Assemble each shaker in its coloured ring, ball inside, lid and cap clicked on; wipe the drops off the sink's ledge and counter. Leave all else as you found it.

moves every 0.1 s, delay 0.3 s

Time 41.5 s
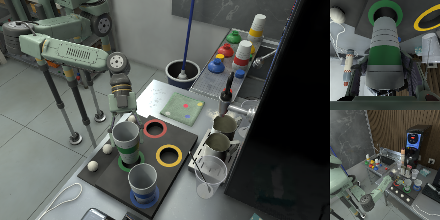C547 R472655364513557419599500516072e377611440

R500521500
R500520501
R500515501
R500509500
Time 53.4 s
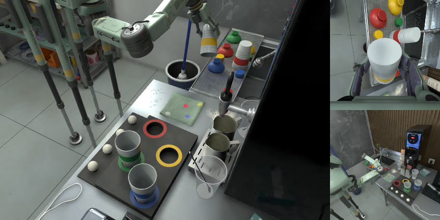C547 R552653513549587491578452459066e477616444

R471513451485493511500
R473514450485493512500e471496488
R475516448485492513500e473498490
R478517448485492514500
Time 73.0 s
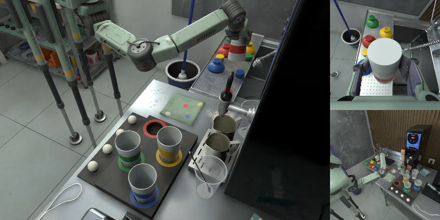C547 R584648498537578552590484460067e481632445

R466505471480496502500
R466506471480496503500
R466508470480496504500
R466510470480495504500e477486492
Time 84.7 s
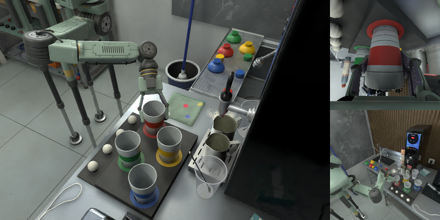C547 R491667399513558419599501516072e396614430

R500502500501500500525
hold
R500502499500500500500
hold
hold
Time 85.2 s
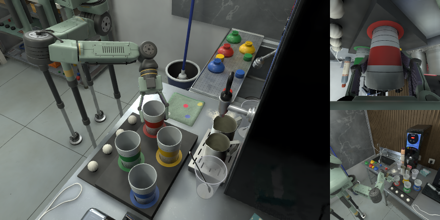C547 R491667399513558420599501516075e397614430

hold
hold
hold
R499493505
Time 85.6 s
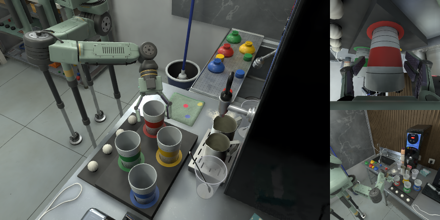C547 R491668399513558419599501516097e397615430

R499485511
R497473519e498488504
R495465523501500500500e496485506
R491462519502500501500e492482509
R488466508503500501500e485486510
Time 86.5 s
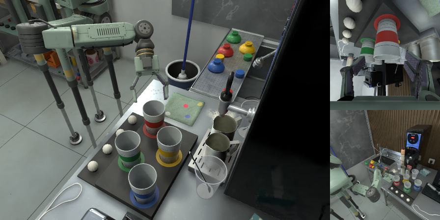C547 R488650408513560421599501517097e392607434

R482495466507498502500
R488497477505499501500
R495499490
R498500496
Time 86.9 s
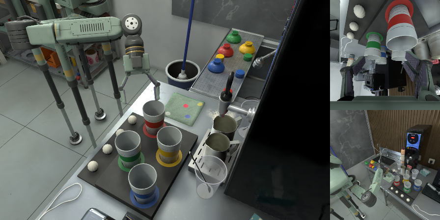C547 R479644396512568428598502519097e382607438

hold
hold
B501500500
B509501497
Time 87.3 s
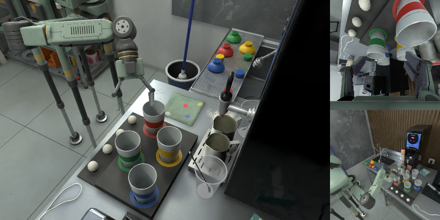C547 R476643390512572432598502520097e379608440

B523504492
B539507487
B551509484
B556509482
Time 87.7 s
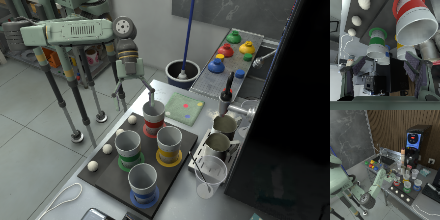C547 R477642389512572431598502519097e380608439

R500500500 B553509483
B546508484
B534506488
B518503494
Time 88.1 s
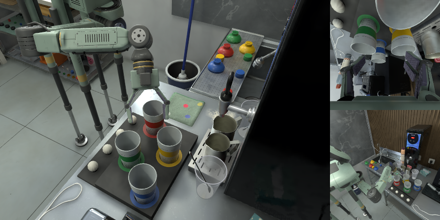C547 R489643375508572431599502515097e393608431

hold
hold
hold
hold
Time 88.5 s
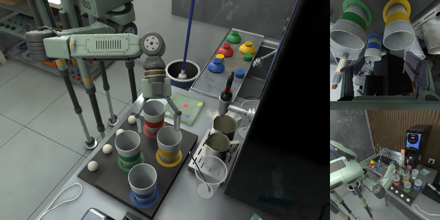C547 R496643367506572431599503512097e403608424

hold
R500500500
hold
hold
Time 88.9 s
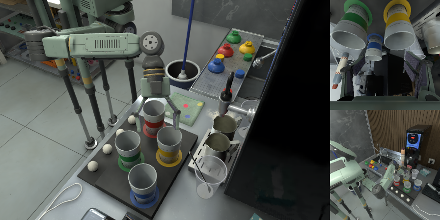C547 R495643367507572431599502512097e403608425

R493497499503499501460
R484494498506499501460
R469491496511498502460
R458490495516497503462
R451492494519497503500
R450496494520496503500
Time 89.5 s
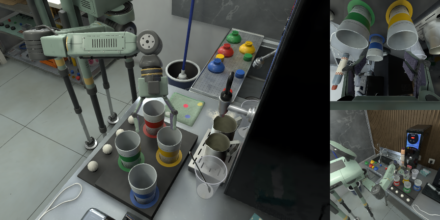C547 R493642367506575434599503513090e401608426

R448501493520496504500
R450506493520496504500
R450512494520497504500
R451517494519497503500
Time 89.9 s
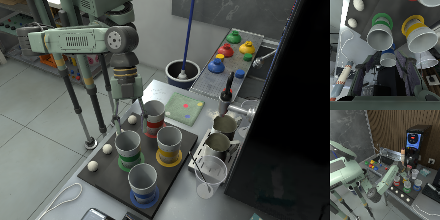C547 R473639364506589455598503518055e393609432

R457524495516497503500e498505500
R464530495514497503500e498501502
R472537496511498503500
R480540498507499502500
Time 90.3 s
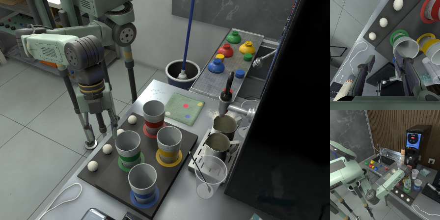C547 R453643362503598482597502525052e390612433

R488543499504499501500
R494541499
R499532500
R500522500
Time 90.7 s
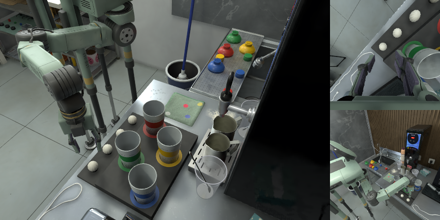C547 R440658360500600498596500528052e389615433

R500510500
hold
hold
hold
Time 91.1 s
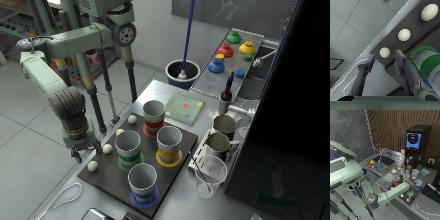C547 R439671360500600500596500529052e388622433

hold
R500504500
R500510500
R500520500
R501525500
R501521500
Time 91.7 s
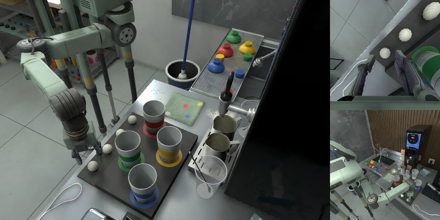C547 R439673360500600500596500529052e387623433

R500515500
R500507500500500500500
R500502500
hold
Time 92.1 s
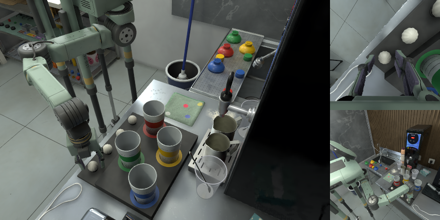C547 R439681360500600500596500529052e387627433

R500500500500500500460
R500500500500500500460
R500500500500500500460
R500500500500500500460
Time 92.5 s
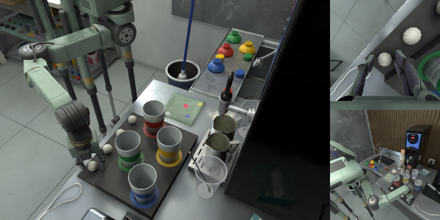C547 R439683360500600500596500529052e387628433

R500500500500500500461
hold
hold
hold
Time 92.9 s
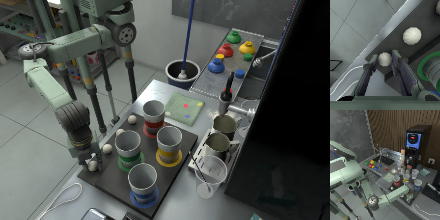C547 R439683360500600500596500529034e387628433

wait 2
R497493501
R494485502
R492472501
R495463499499499501500
R502459494499497502500
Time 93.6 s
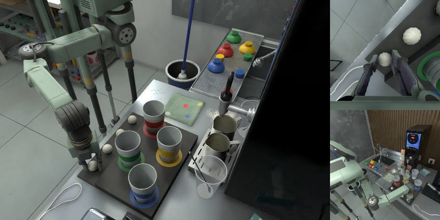C547 R439683360500600500596500529034e386628434

R511457489499496502500
R522460484498496502500
R530464480497496503500
R538466477498496503500
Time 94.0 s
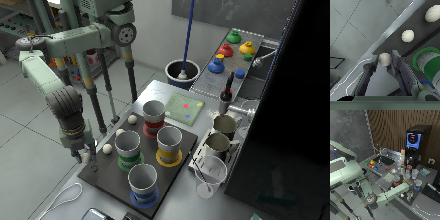C547 R437668359499600499595501530034e387621434

R541469477498497502500
R543474476499499500500
R544478476500501499500
R543485478501503499500
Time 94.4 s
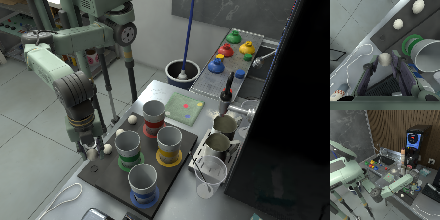C547 R448653352496600496593505536034e400612425

R541492480501504498500
R538500482501505498500
R534508485501505498500
R527515488501503498500
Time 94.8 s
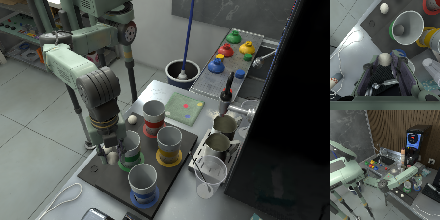C547 R467643342496600497593504535034e420607416

R520518491500502499500
R513516495500501499500
R508511497
R503505499
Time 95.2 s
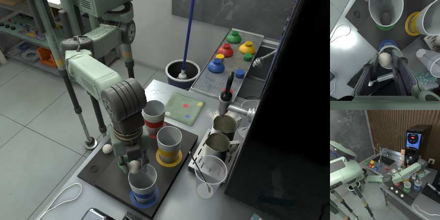C547 R481645336499600500595501530034e436609410

hold
R499500500
hold
hold
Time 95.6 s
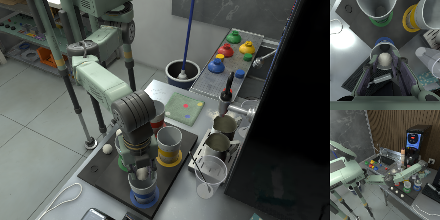C547 R485650334500600500596500529034e439611409

hold
R500500500500500500518
hold
hold
hold
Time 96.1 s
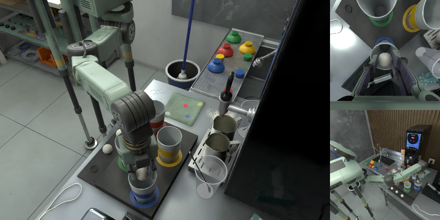C547 R485650334500600500596500529034e439611409

hold
hold
hold
hold
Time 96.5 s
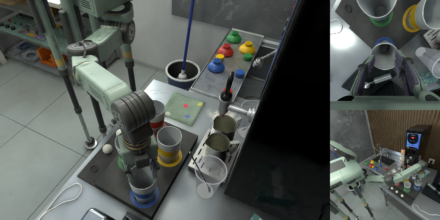C547 R485650334500600500596500529052e439611409

R500492501
R498484505
R493480518
R487483532
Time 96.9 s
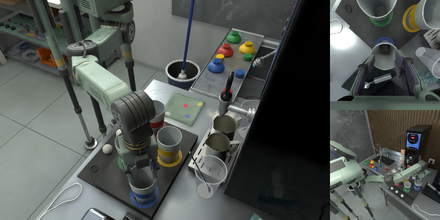C547 R485650334500600500596500529052e439611409

R482490544
R479496552
R478499554
R479499554
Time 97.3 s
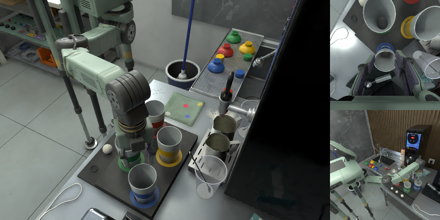C547 R481643344500600500596500529052e431608412

R478502549
R477505544
R475510536
R475515527
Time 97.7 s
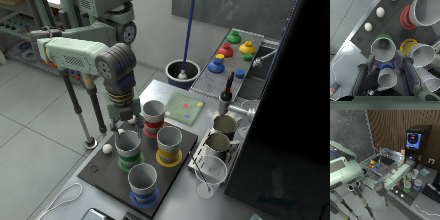C547 R472642366500600499596500529052e409606421

R473521517e474499525
R472525509e478497524
R473530501
R476535495
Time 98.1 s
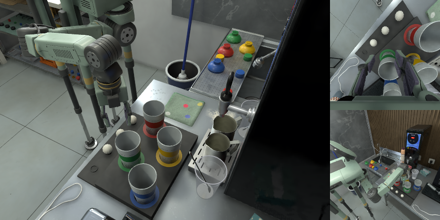C547 R462647379500600499596500529052e394609431

R481539492
R487539493
R494530496
R498520498
